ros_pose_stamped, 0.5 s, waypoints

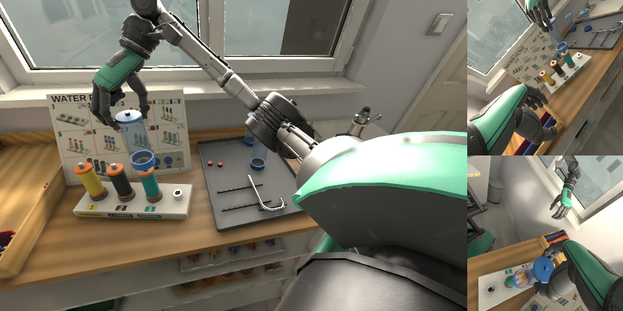R 530 -185 311, 1 -1 -100, 0 100 -1, 49, tips 16 15 124, 24 79 125, 6 79 125, -10 43 55, -22 42 51. L 496 154 261, -1 0 -100, -58 81 0, 50, tips 15 -14 124, 21 -79 125, 4 -79 125, -12 -80 122, -27 -82 109. Base. Head -45 37. Camera 93 -62 542, 52 -57 -64, -71 -70 5
right_pose: {position: {x: 0.5299, y: -0.1853, z: 0.3114}, orientation: {x: 0.001, y: 1.000, z: -0.003, w: 0.006}}
right_gripper: {position: 0.0492}
right_thumb: {thumb_x: 0.0156, thumb_y: 0.0147, thumb_z: 0.1241}
right_index: {index_x: 0.0237, index_y: 0.0792, index_z: 0.1252}
right_middle: {middle_x: 0.0061, middle_y: 0.0786, middle_z: 0.1249}
right_ring: {ring_x: -0.0101, ring_y: 0.0434, ring_z: 0.0555}
right_little: {little_x: -0.0221, little_y: 0.0421, little_z: 0.0505}
left_pose: {position: {x: 0.4964, y: 0.1540, z: 0.2613}, orientation: {x: 0.305, y: -0.952, z: 0.000, w: 0.006}}
left_gripper: {position: 0.0498}
left_thumb: {thumb_x: 0.0150, thumb_y: -0.0144, thumb_z: 0.1243}
left_index: {index_x: 0.0210, index_y: -0.0792, index_z: 0.1252}
left_middle: {middle_x: 0.0040, middle_y: -0.0793, middle_z: 0.1254}
left_ring: {ring_x: -0.0124, ring_y: -0.0803, ring_z: 0.1216}
left_little: {little_x: -0.0272, little_y: -0.0817, little_z: 0.1094}
base: {forward: 0.0000, left: 0.0000, turn_left: 0.000}
head: {pan: -0.792, tilt: 0.643}

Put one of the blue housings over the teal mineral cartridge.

right_pose: {position: {x: 0.5306, y: -0.1855, z: 0.2824}, orientation: {x: 0.001, y: 1.000, z: 0.001, w: -0.003}}
right_gripper: {position: 0.0346}
right_thumb: {thumb_x: 0.0164, thumb_y: 0.0319, thumb_z: 0.1211}
right_index: {index_x: 0.0231, index_y: 0.0699, index_z: 0.1241}
right_middle: {middle_x: 0.0059, middle_y: 0.0696, middle_z: 0.1229}
right_ring: {ring_x: -0.0104, ring_y: 0.0428, ring_z: 0.0556}
right_little: {little_x: -0.0217, little_y: 0.0421, little_z: 0.0505}
left_pose: {position: {x: 0.4961, y: 0.1543, z: 0.2616}, orientation: {x: 0.305, y: -0.952, z: 0.001, w: 0.006}}
left_gripper: {position: 0.0502}
left_thumb: {thumb_x: 0.0152, thumb_y: -0.0141, thumb_z: 0.1243}
left_index: {index_x: 0.0210, index_y: -0.0791, index_z: 0.1252}
left_middle: {middle_x: 0.0041, middle_y: -0.0798, middle_z: 0.1251}
left_little: {little_x: -0.0275, little_y: -0.0822, little_z: 0.1092}
base: {forward: -0.0001, left: -0.0001, turn_left: 0.000}
